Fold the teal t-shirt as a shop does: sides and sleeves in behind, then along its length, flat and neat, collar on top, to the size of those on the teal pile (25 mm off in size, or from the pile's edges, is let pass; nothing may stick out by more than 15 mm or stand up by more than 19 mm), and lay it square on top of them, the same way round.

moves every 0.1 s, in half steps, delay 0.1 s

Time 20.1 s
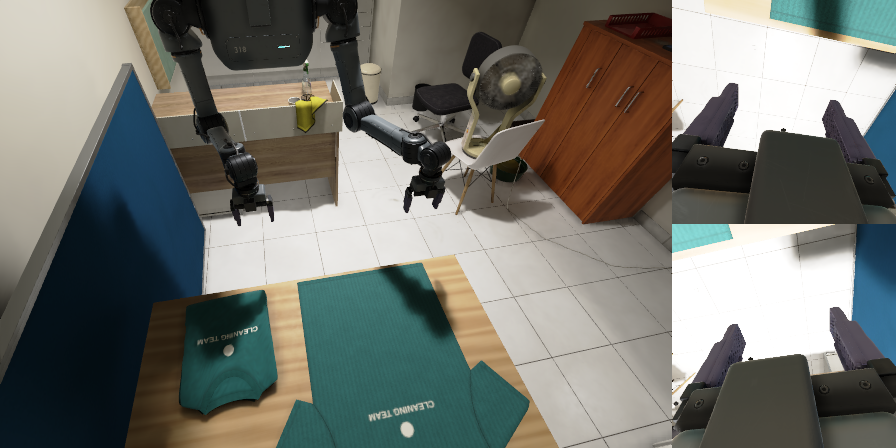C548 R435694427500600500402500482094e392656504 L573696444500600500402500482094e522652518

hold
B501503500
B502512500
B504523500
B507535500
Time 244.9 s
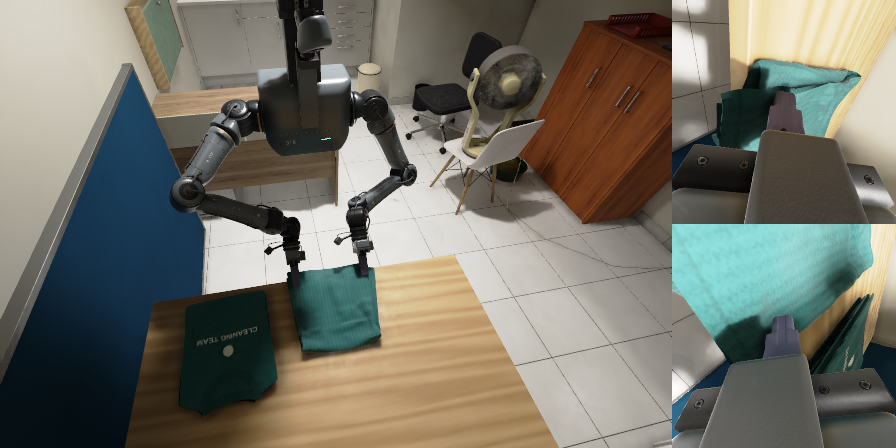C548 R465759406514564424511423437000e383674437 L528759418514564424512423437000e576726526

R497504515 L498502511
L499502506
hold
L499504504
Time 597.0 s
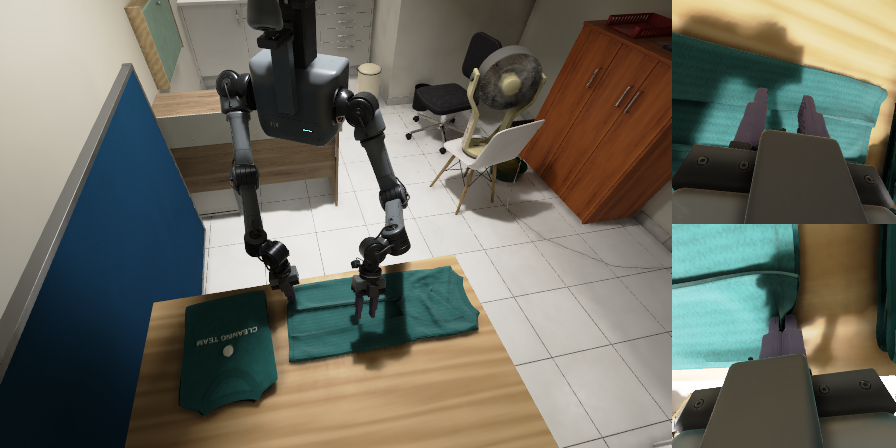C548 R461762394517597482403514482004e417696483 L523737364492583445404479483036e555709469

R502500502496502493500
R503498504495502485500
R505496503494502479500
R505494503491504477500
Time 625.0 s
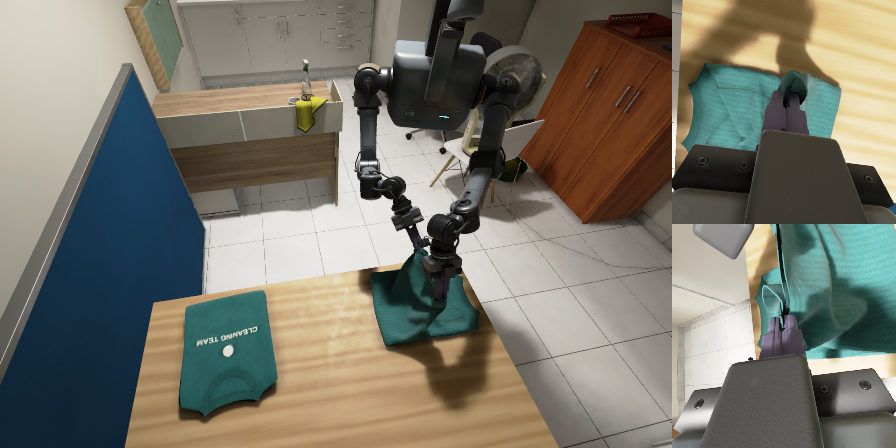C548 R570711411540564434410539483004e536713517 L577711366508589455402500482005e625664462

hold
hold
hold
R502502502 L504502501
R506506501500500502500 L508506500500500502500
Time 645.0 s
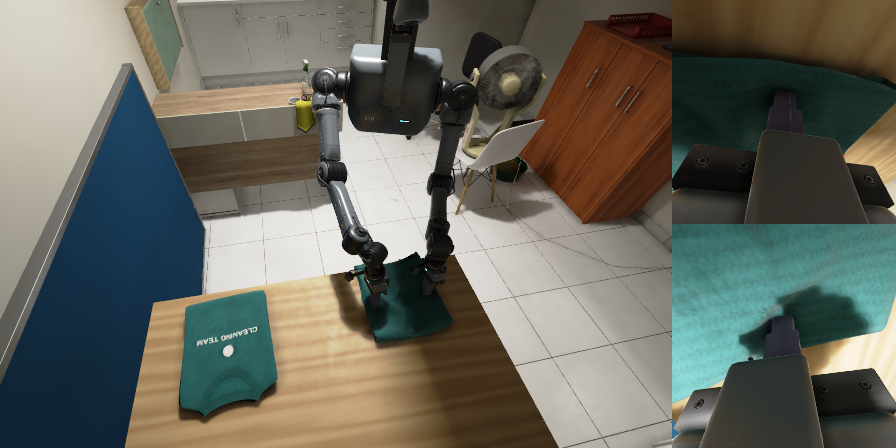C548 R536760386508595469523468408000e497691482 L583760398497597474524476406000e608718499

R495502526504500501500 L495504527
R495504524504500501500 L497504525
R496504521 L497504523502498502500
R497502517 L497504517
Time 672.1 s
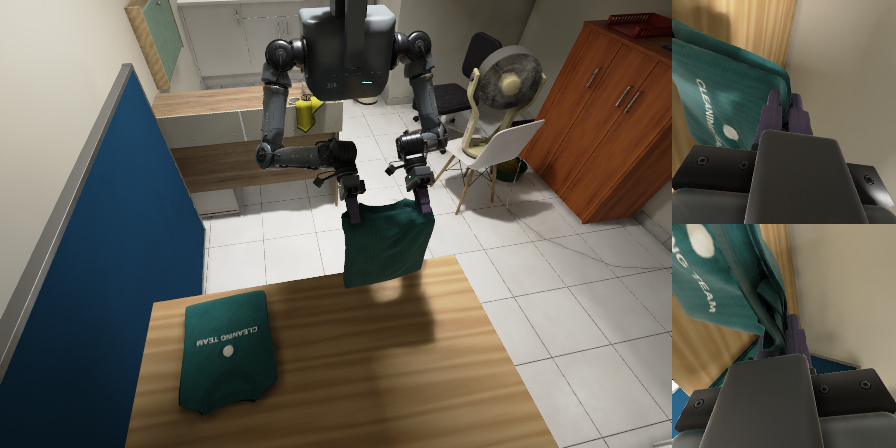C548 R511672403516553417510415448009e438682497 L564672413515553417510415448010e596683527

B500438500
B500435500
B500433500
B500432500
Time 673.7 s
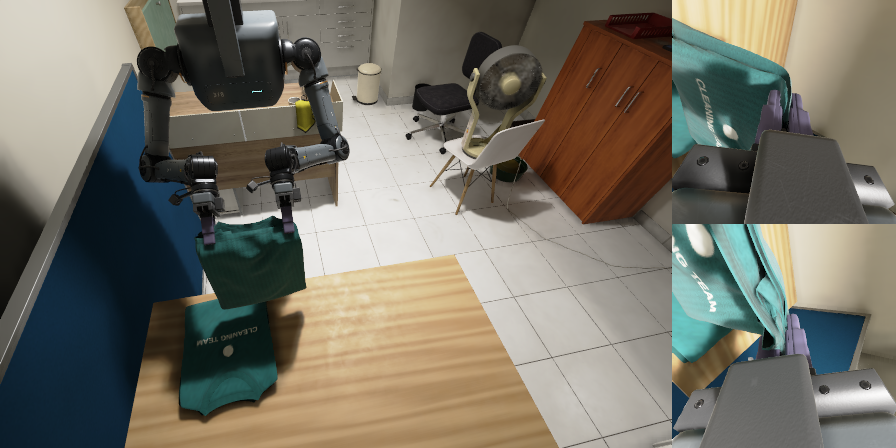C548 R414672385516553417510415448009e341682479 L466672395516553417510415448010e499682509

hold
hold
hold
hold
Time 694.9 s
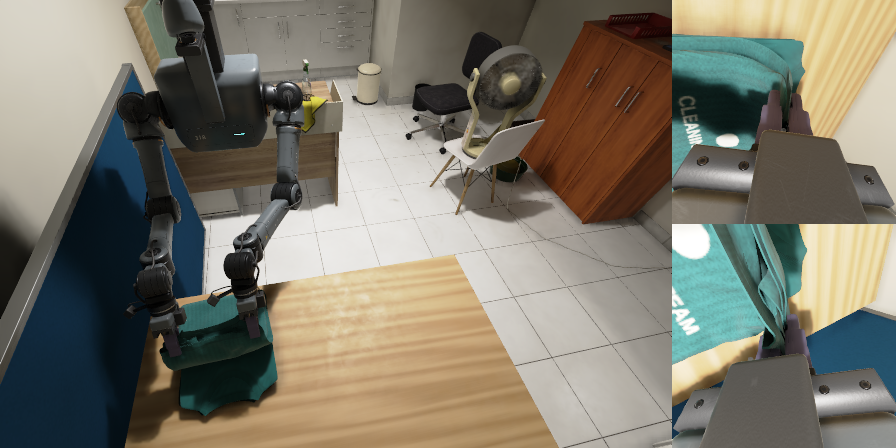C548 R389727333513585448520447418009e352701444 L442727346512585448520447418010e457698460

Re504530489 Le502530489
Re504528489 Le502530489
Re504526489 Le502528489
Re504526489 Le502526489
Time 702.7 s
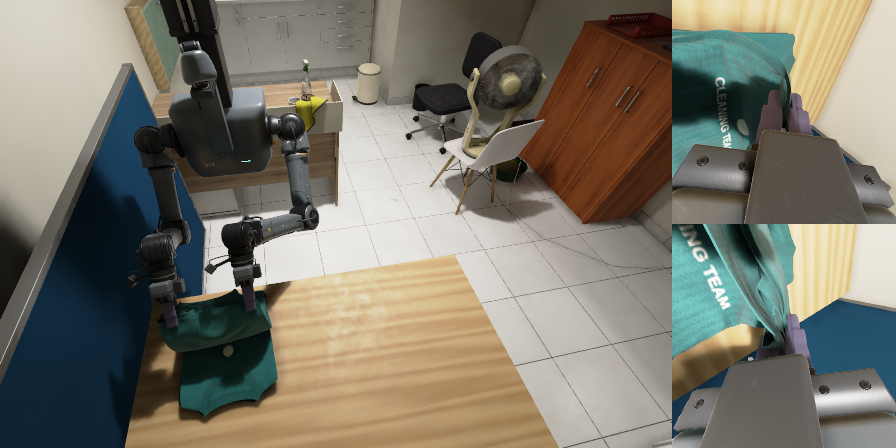C548 R387715348515575435517434427009e350732447 L439716360516574435517433428010e471724458

hold
Re493492506 Le500496508
Re492488510 L500502500e498492513
R500502500e492486512 L500502500e500488512
Re492486512 Le502486510
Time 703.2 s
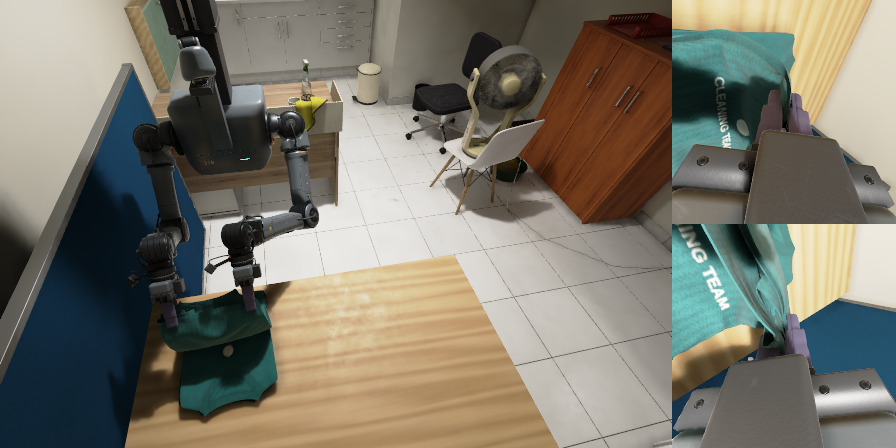C548 R387715348515575435517434427009e349731448 L439716360516574435517433428010e470723460

Re493484514 Le502482512
Re493480514 Le503482514
R500502500e493478516 Le503478514
Re493476518 L500502500e501476514
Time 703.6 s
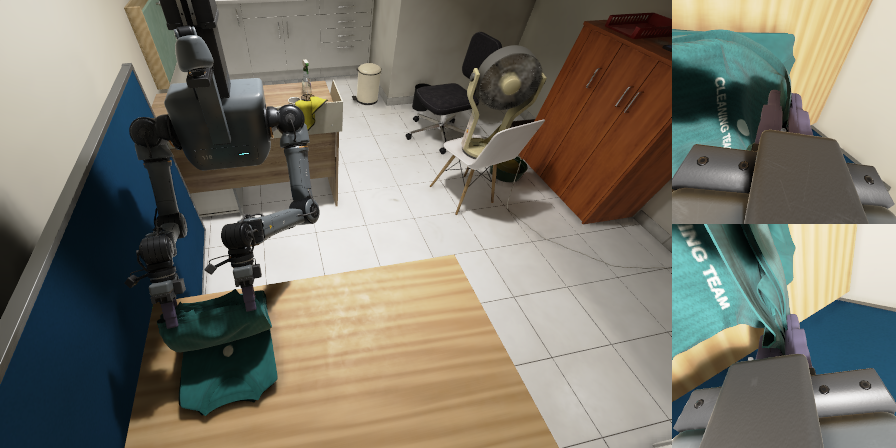C548 R387716348515575435517434427009e347727450 L439716360516574435517433428010e471720462

Re491474518 Le501476516
Re491472516 Le501474516
Re491472516 Le501472516
Re493472516 Le499472515
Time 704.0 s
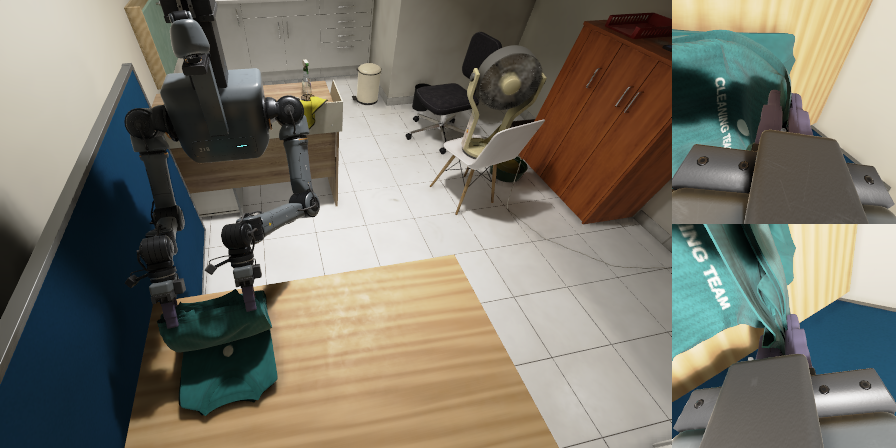C548 R387716348515575435517434427009e346721454 L439716360516574435517433428010e471714465

Re493470516 Le499472515
Re493470516 Le501472514
Re493470514 Le501472514
Re493470514 Le499472515
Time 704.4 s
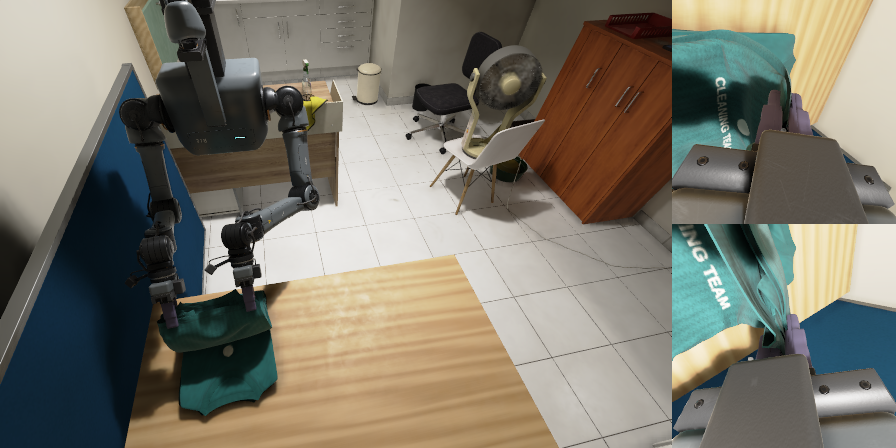C548 R387716348515575435517434427009e344714457 L439716360516574435517433428010e471707469

Re495468513 Le498470513
Re495468513 Le498470513
Re494468511 Le498470513
Re494468511 Le497470513
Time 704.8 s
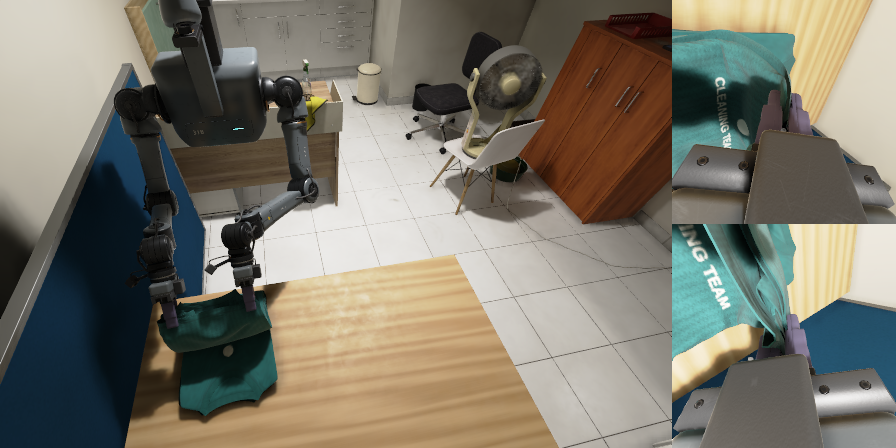C548 R387716348515575435517434427009e343707460 L439716360516574435517433428010e471701471

Re496466511 L500498500e496468511
R500498500e496464511 Le496468511
Re496468509 Le498470511
Re497474507 Le497476507
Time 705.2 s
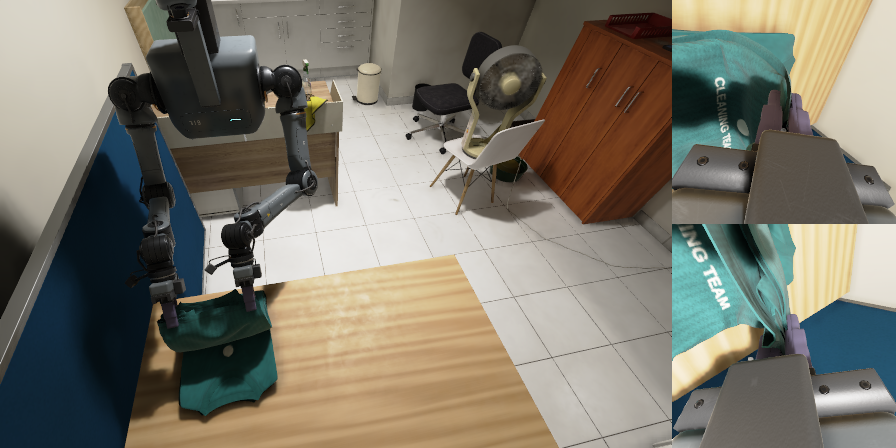C548 R387715348515575435517434427009e342700462 L439716360516574435517433428010e470694474

Re497480507 L500498500e499482504
Re499484504 Le499486504
hold
R500496500e498492502 Le498492502
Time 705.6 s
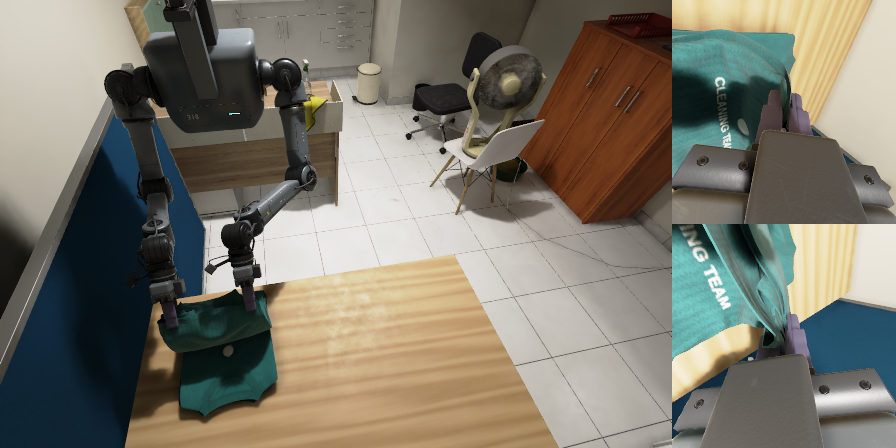C548 R387716348515575435517434427009e342695464 L439716360516574435517433428010e469689475

Re498492502
hold
hold
hold
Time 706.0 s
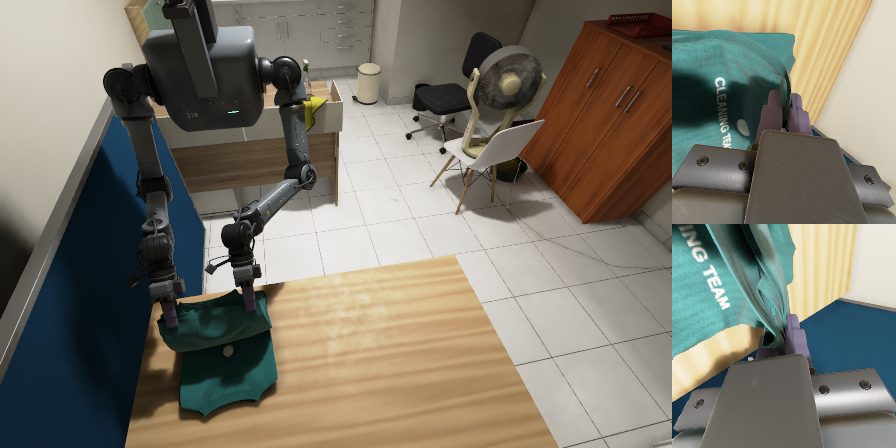C548 R387715348515575435517433427009e341693464 L439716360516574435517433428010e469688476

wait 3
R500500498
R497500496 L499498496 B498501500
R496498493 L496498493 B497502500
R496500491 L494500491 B496503501
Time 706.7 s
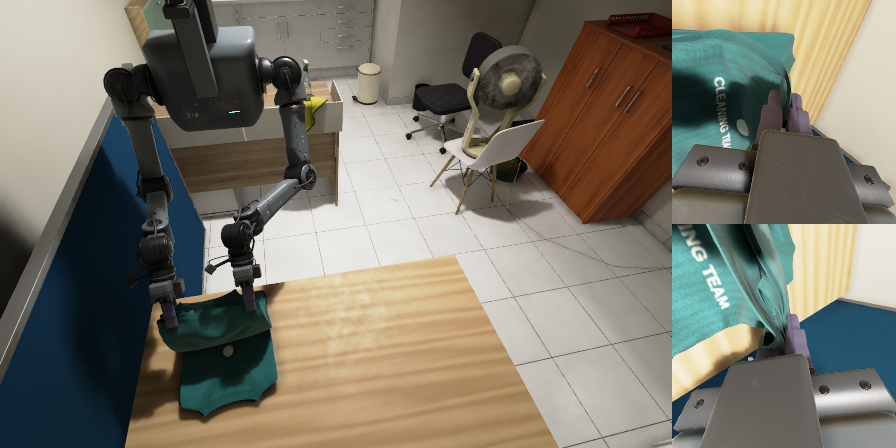C548 R386715348515575435517433427009e342693464 L439715360516574435517433428010e469688476

R493500487 L493500487 B494504501
R491498484 L492498483 B492504501
R491500484 L492500481 B491505501
R488500480 L489500478 B491506501
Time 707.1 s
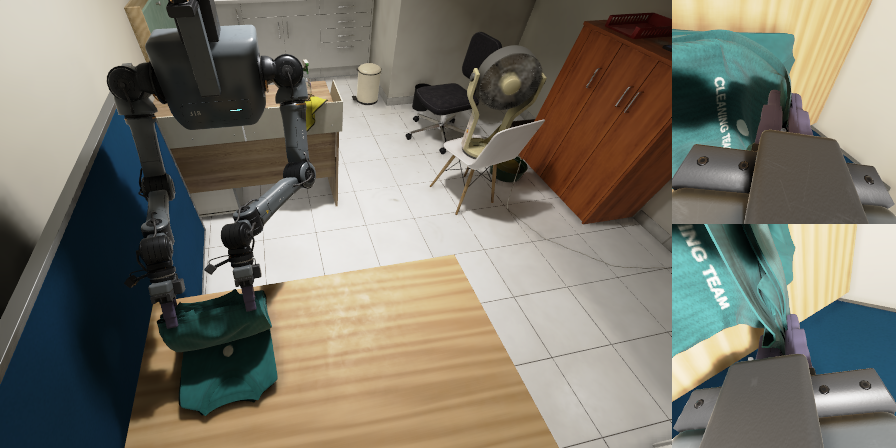C548 R386715348515575435518434427009e344692465 L439716360516574435518433428010e468687476

R489498476 L489500476500502500500 B490507501
R489498474500502500500 L487498474 B488507501
R485500475 L485498475 B487508502
R483500475 L484500473 B487508502
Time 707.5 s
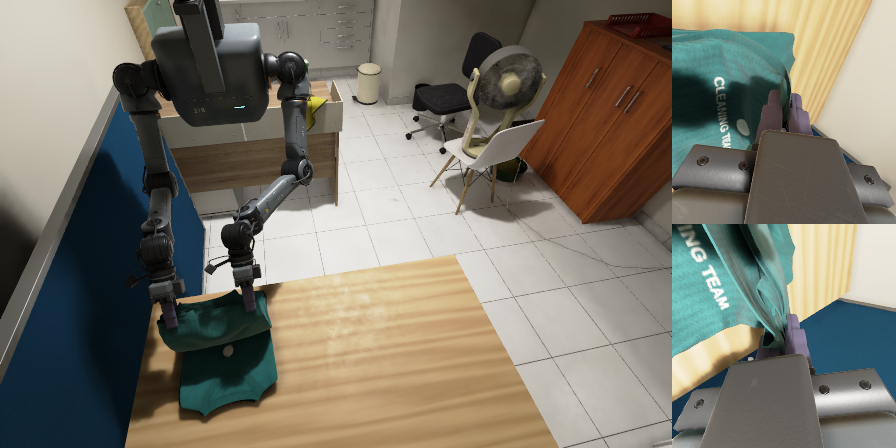C548 R386715348515575435517434427009e347691467 L439716360516574435517433428010e466684477

R486498472 L485498468 B487508501
R485498468 L485498468 B487508501
R484500471 L484500471 B487508502
R484500473500502498500 L486500470 B487508502
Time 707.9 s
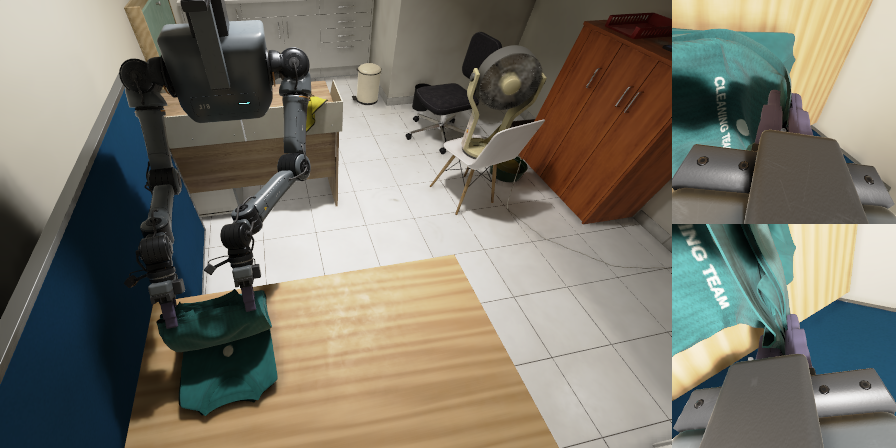C548 R386716348515575436518434427009e350688468 L438716360516574435518433428010e464680479

R484498473 L486500472500502500500 B487508502
R486498472 L484498473 B487508501
R485498475 L487498474 B488508501
R487500476 L487498474 B489507501
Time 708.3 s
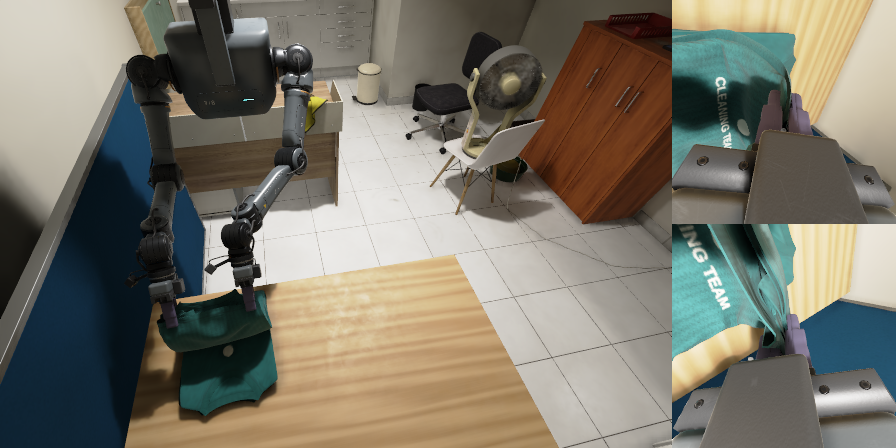C548 R386715348515575435517434427009e353685470 L438716360516575435517433428010e461674480

R489500478 L489498476 B490506501
R488498480 L490500480 B491506501
R488498482 L491500484 B492505501
R493500485 L495498487 B494504501
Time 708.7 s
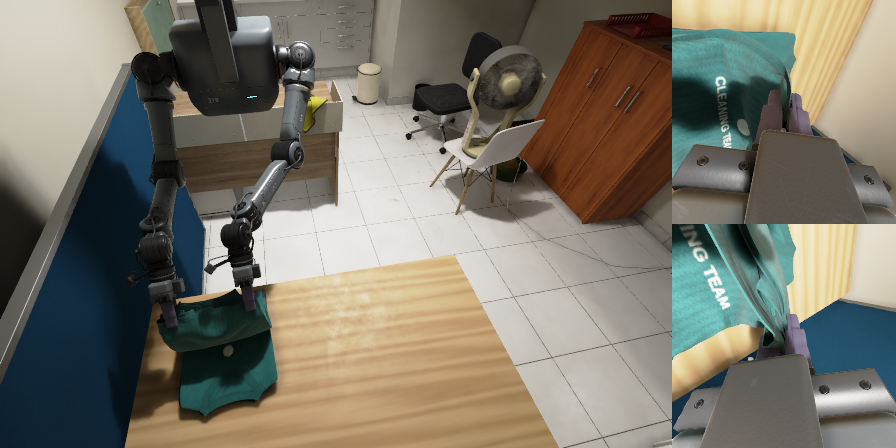C548 R386715348516575435517434427009e355682471 L438716360516575435517433428010e459668481

R494498489 L493498487 B495503501
R494498491 L496498489 B496502501
R497500495500502500500
hold
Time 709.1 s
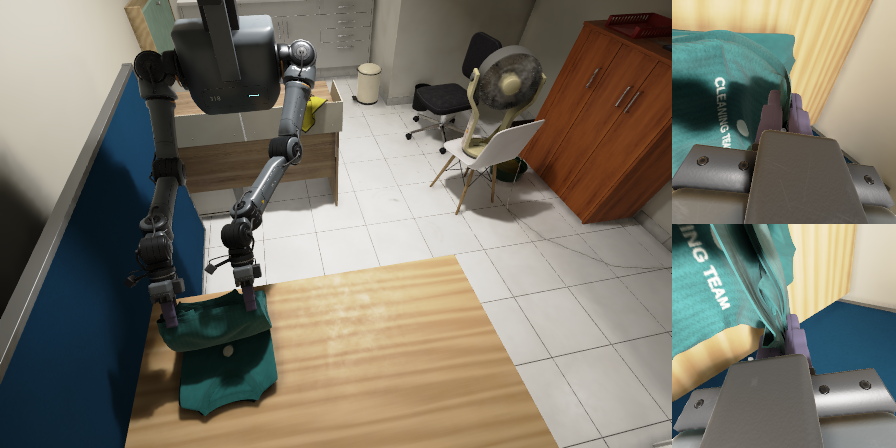C548 R387715348516575435517434427009e356680471 L439716360516575435518433428010e457664481

hold
hold
hold
hold
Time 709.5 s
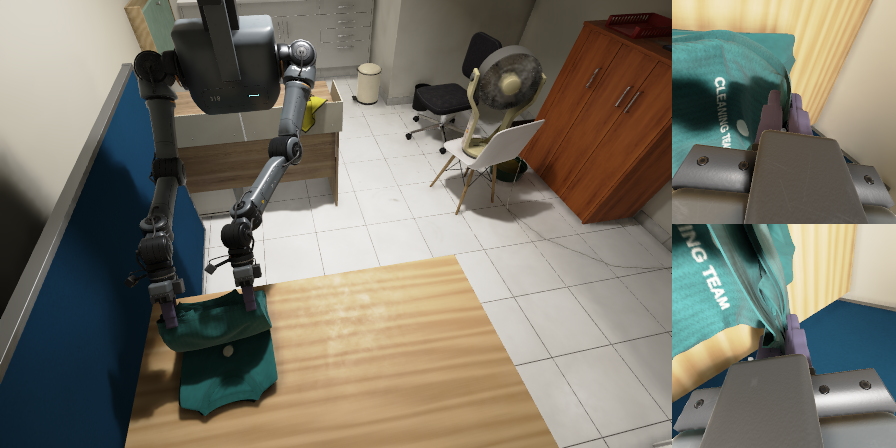C548 R387715348515575435517434427009e356679471 L439715360516575435518433428010e457664481

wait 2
R498498502 L500498502
R499496504 L499496504
R499494506498500500500 L497494507
R498492509 L498492509498500500500
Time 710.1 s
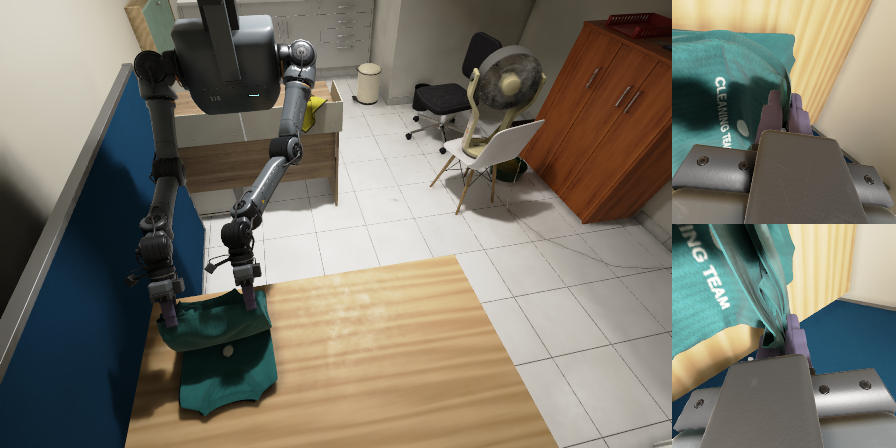C548 R386715348515575435517433427009e356680471 L439715361516574435518433428010e458665482

R496490511498500498500 L500490510498500498500
R497486515 L498488511498500498500
R497482517498500498500 L495484513496500499500
R496480519496500499500 L495482517
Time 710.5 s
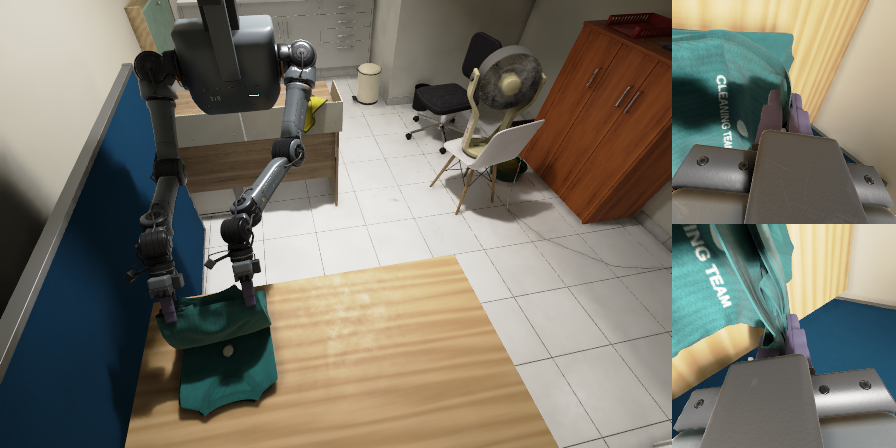C548 R386712351516574434516432428009e355682474 L438713363516574434517432429010e459668484

R495478524496500499500 L496480521496500499500
R493476526496500499500 L495476524
R491474528494500499500 L493474526496502499500
R491472528494500499500 L493472528496502499500
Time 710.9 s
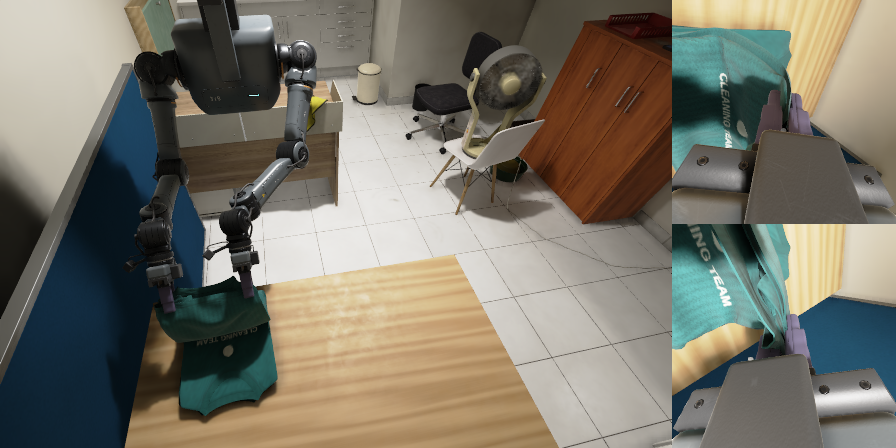C548 R385708356516572432516430430009e354686479 L437708368517572432517430430010e463673487

R494472532496500499500 L494472530496500499500
R494470532494500499500 L493472528494500499500
R492470532494502499500 L493472528493502497500
R492472532493502497500 L494472530493502497500
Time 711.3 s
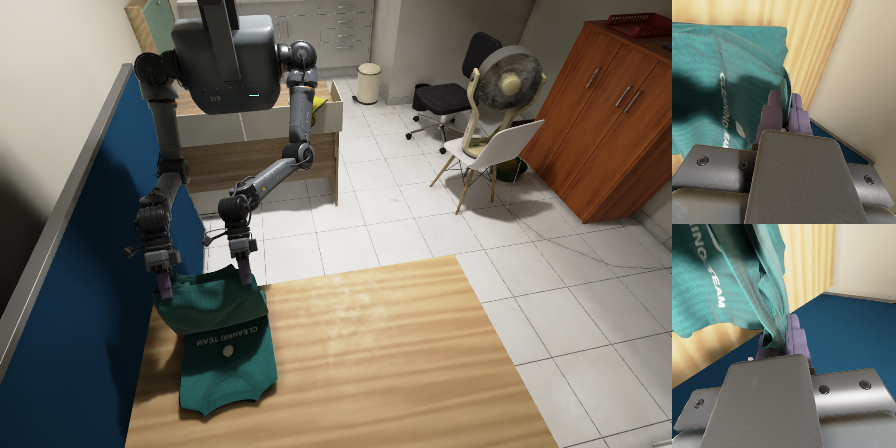C548 R383701363516568429515427434009e352690485 L436702374516569429516427433010e467677491

R492472532493502497500 L491472528494502499500
R493470534494502499500 L491472528494502499500
R493470534494502499500e496514529 L493470528493502497500e535500501
R490474533493502497500e496514529 L493472528493502497500
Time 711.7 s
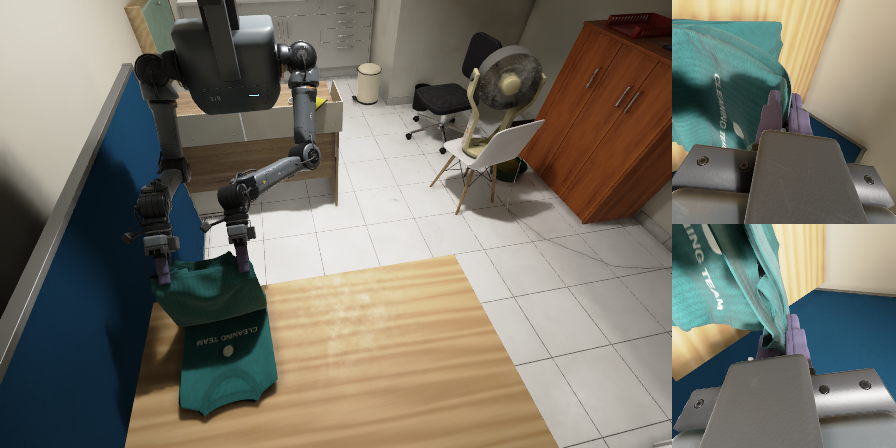C548 R381695370516565425513424437009e349694492 L434696381516565426514424436010e473680493

R493474534493502497500e488512529 L496472529493502497500
R491472535494502499500e483510528 L492474530494502499500
R491474535494502499500e483508526 L492474530494502499500
R491474535494504499500e479508525 L492472530494502499500
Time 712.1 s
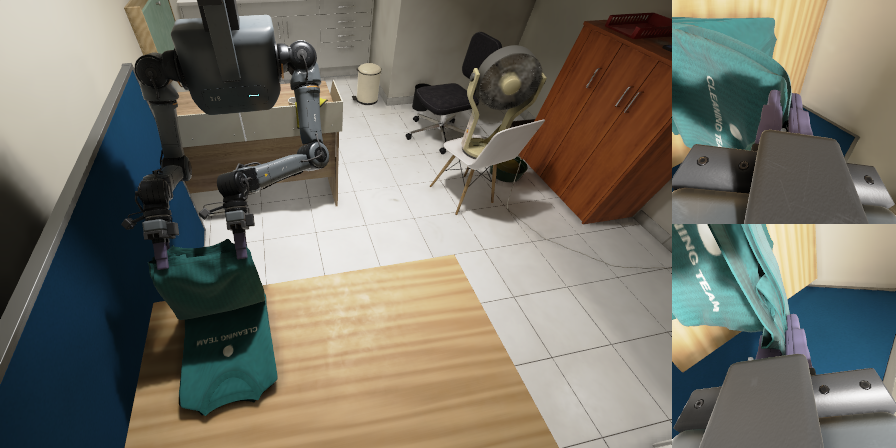C548 R379689378516561422512421440009e348696498 L432689388515561422512421440010e480679494

R493472536494504499500e474508524 L492470530494502499500
R493474536494502499500e470506524 L492472530493502497500
R491482535493502497500e468504525 L494478530493504497500
R492490532494502499500e464504524 L493486528494504499500
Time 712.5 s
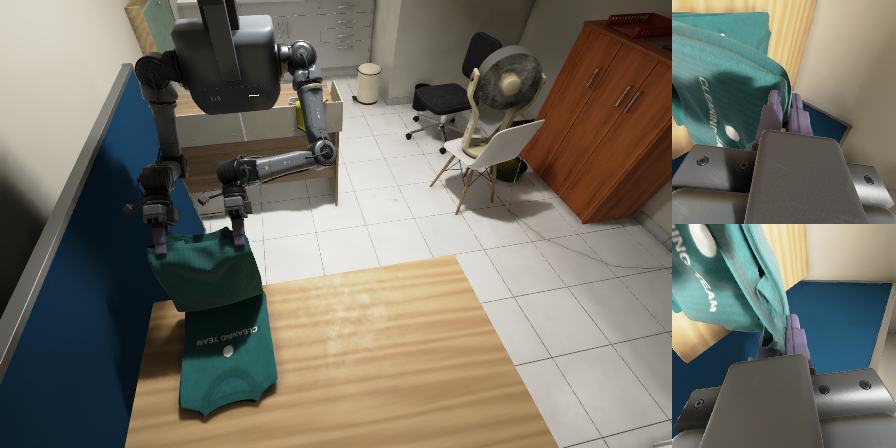C548 R378683387514557419510418444009e342698504 L431683395514557419510418444010e488675492

R494496530496502499500e463502520 L493492528
R495498526498504498500e464498515 L495496524498502498500
R495498524e468496513 L496500519498502498500
R498500521498502500500e469496510 L498500519498502500500
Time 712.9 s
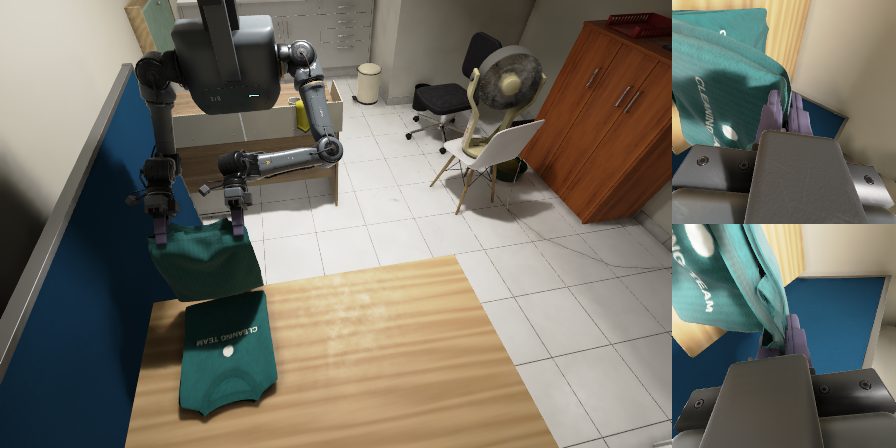C548 R376681393513554417508416446009e334698508 L429681401513554417508416446010e493672490

R495502515e475496507 L499500515
R498500513 L498500513
R498498509 L498500509
R499500506 L499500506498502498500
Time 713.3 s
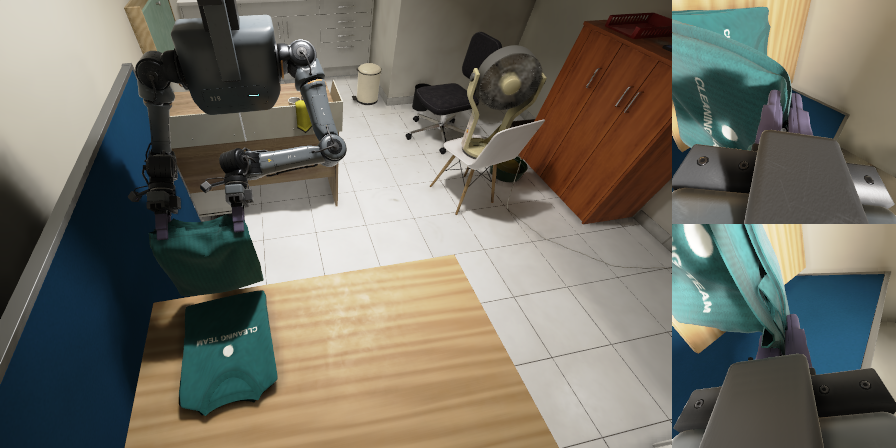C548 R376681397512553416507416447009e329698510 L429681405512554416508416447010e496669489

R499500504498502500500
L500500500500500500500
hold
L500500500
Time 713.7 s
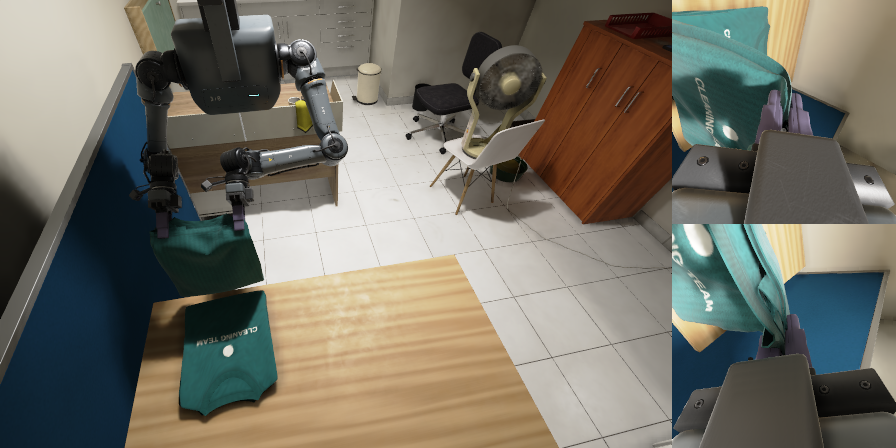C548 R375681398511553416507415448009e325696510 L429681405511553416507415448010e497669489

hold
hold
hold
hold
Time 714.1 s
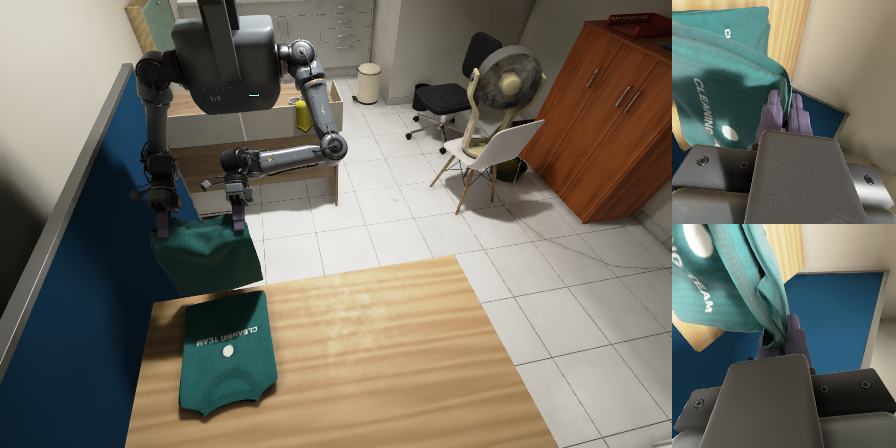C548 R375681398511553416507415448009e325696510 L429681405512553416507415447010e497669489

hold
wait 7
R500502498 L500502500
R500506498 L500506500
R502510498500498498500 L500510498
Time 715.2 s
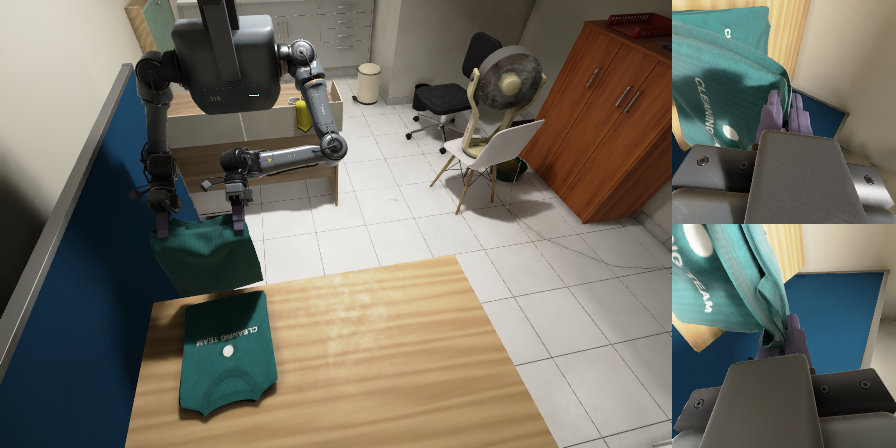C548 R375682398511553416507415448009e325696510 L429682405511553416507415447010e497669489

R501514496 L500514498500498500500
R501520494502498500500 L501518496
R500522488 L502520491502498500500
R503520483502498502500 L502520489
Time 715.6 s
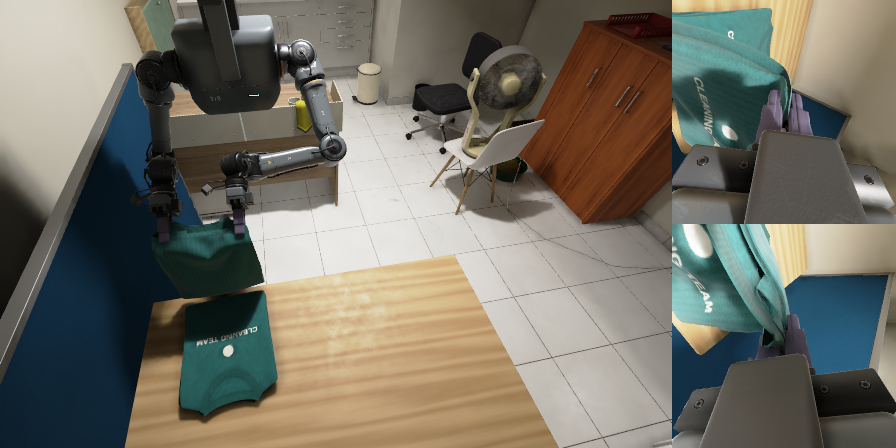C548 R376685397513554417508416447009e329698512 L429685405512554416508416447010e496670490

R504518481502498502500 L502518487502498502500
R506514478506496501500 L503514483506496501500
R505512474508496500500 L504512479509496502500
R506508470509498502500 L507510474509496502500
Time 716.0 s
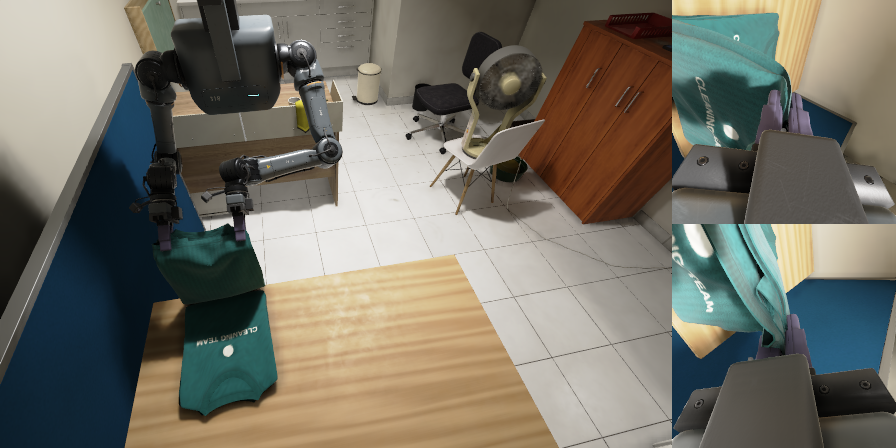C548 R377689392514557419509418444009e334699511 L429689401514557419509418444010e492674492

R506506468509498502500 L509510472511496502500
R506508468509496502500 L506508470509498502500
R508510470508496500500 L507510474509498502500
R507510472508498500500 L507514476508498500500
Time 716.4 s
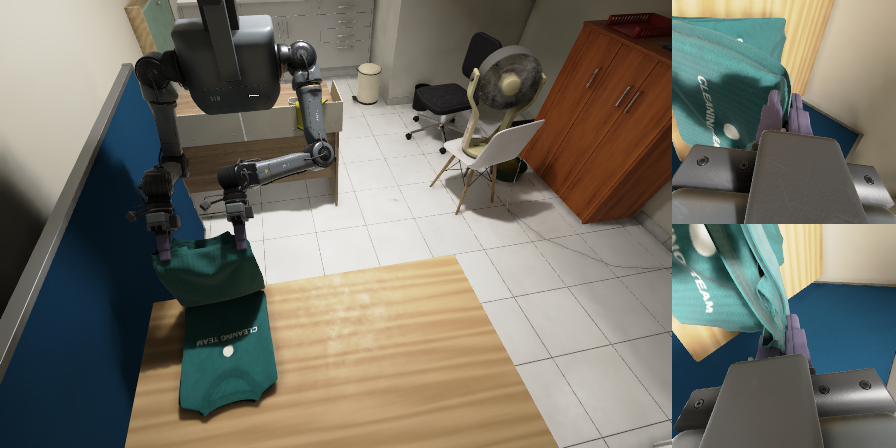C548 R378692385515563424512422438009e344698505 L431692395515563424512423438010e485679495

R504510471507500503500 L505514474506498501500
R504512471507498503500 L505512474504498501500
R507514472506498501500e523490475 L505512476506498501500
R509514474506498501500e522490477 L506514478506498501500
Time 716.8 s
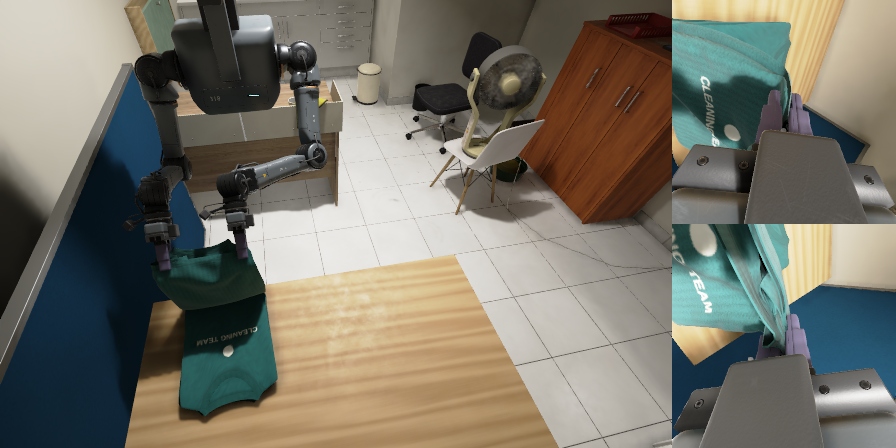C548 R379694379516567428514426434009e348696498 L432695389516567428514426434010e478680495

R507514472504498501500 L506514478507498503500
R505516473504498501500 L505516476
R505516474507500503500 L503516477504500501500
R505516476507500503500 L506518480506498501500
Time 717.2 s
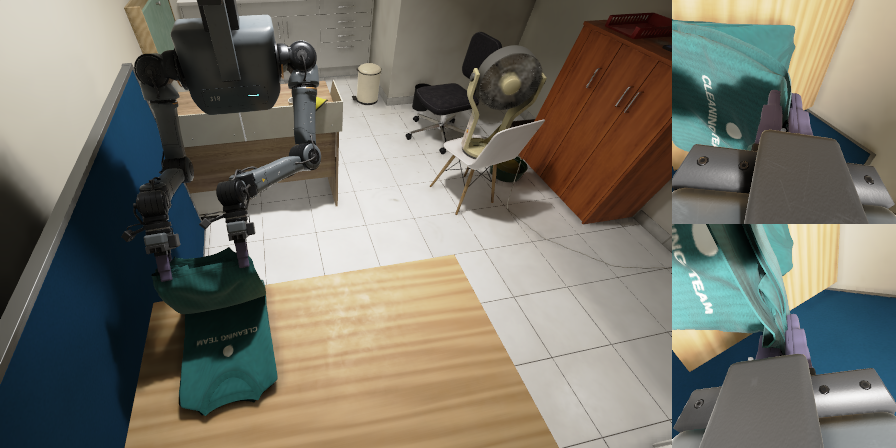C548 R381698373516570431515429431009e352694493 L433698384516571431515429431010e472680494

R505518476506498501500 L506516478506498501500
R504518479504498501500 L504516481504500501500
R505516483504500501500 L505514485504500501500
R503512487504500501500 L504514489504498501500
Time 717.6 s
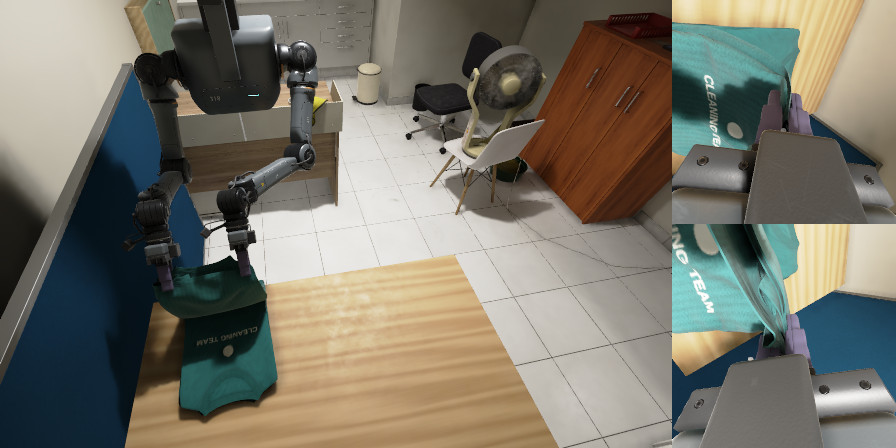C548 R382702368516574434517432428009e353691487 L434702380515574434516432428010e468679493

R504510489 L502510491502498502500
R502508491 L501506494
R501506496502500500500 L501504496
hold
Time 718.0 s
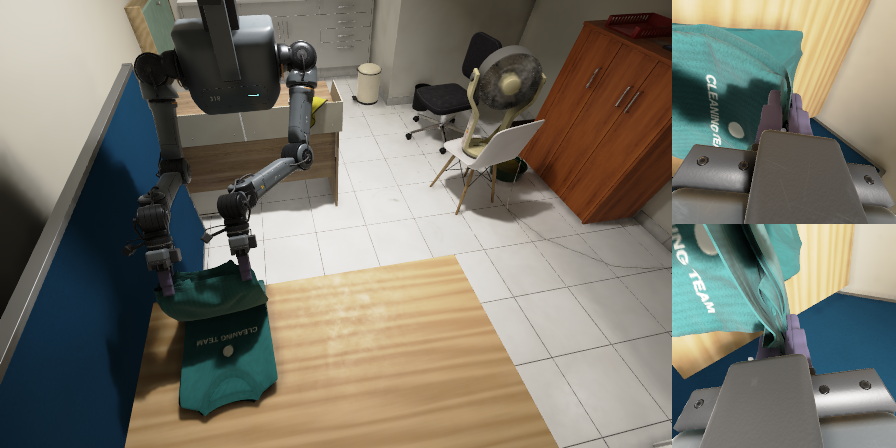C548 R383704366515575436517434427009e353690485 L435704378516575436518434427010e466678492

L502500500502500500500
hold
hold
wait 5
R499498496 L499498496
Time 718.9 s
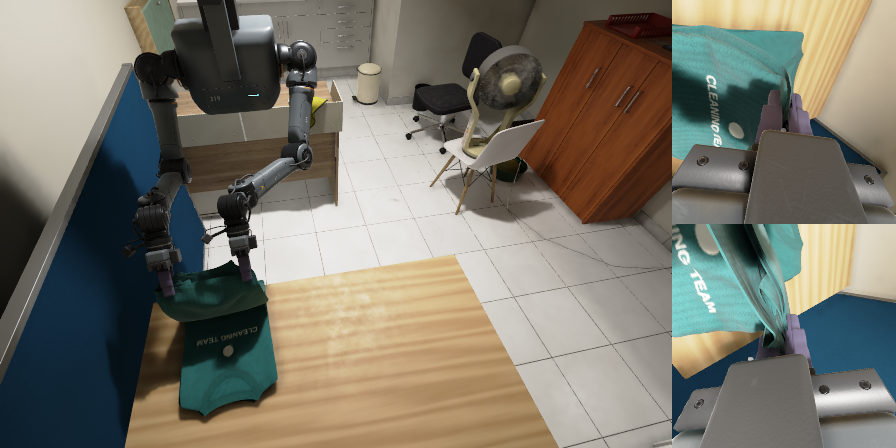C548 R383704366516575436517434427009e354690484 L435704378516576436517434426010e465678492

R501496494 L501496494
R502492489 L502492489
R505492485 L503492487
R505492483 L505494483
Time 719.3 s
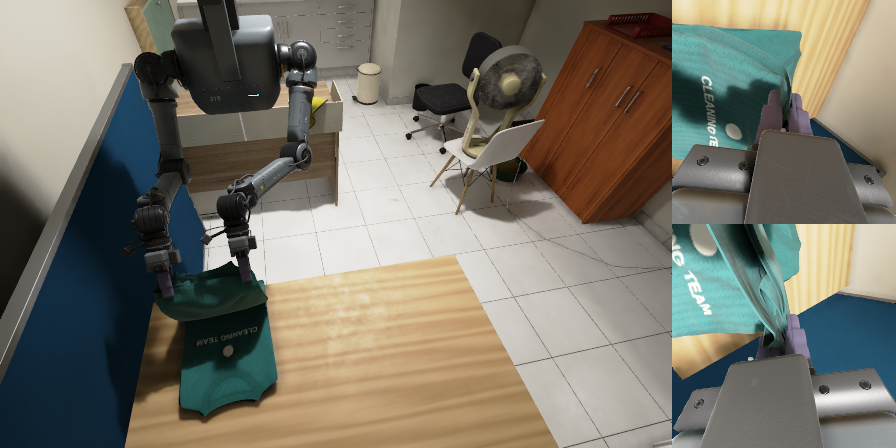C548 R383703364516575436517434427009e354689483 L435703376516576436517434426010e465677491

R505494483 L507496482
R505496483 L505496483
R504498481 L505496483
R502500481502500502500 L504500481500500502500
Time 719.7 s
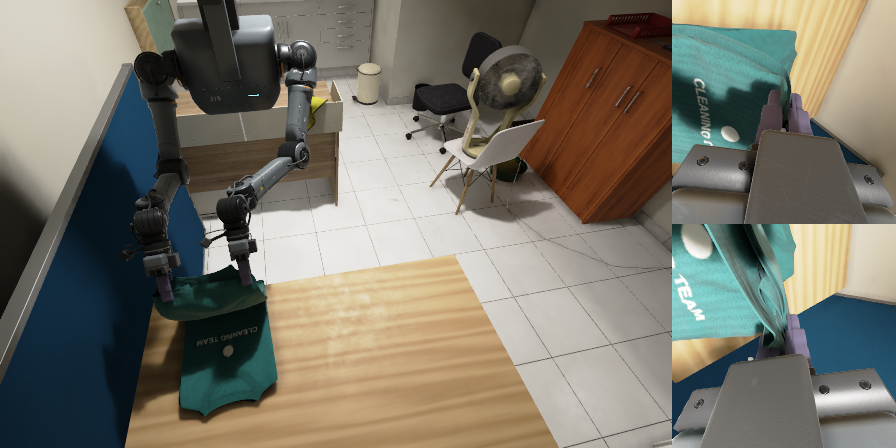C548 R384702360516575436517434427009e354686480 L436702373516576436517435426010e463674489

R505500483 L504502481502500502500
R505504483502500502500 L507502482
R505506483 L505504483502500500500
R505506483502500500500 L505508483502500502500
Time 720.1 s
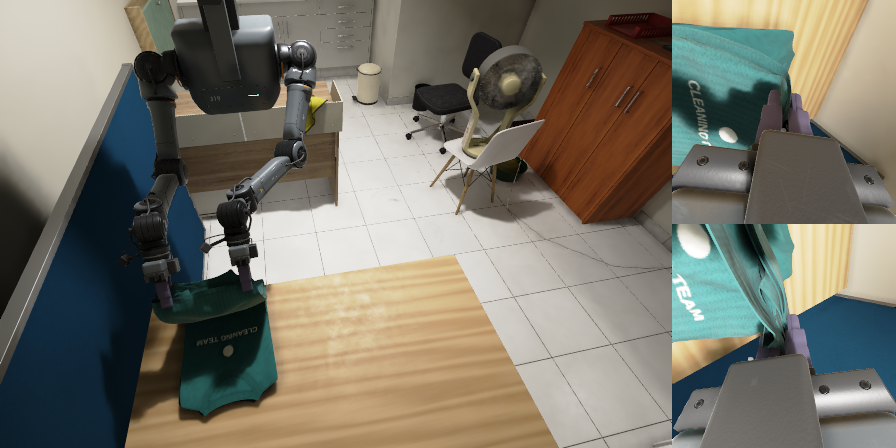C548 R385703356515577437518436425009e355683475 L437703368515577438518436426010e461671486

R503506485502500500500 L503508485502500502500
R502506489 L502506489
R503506493 L501504494
hold
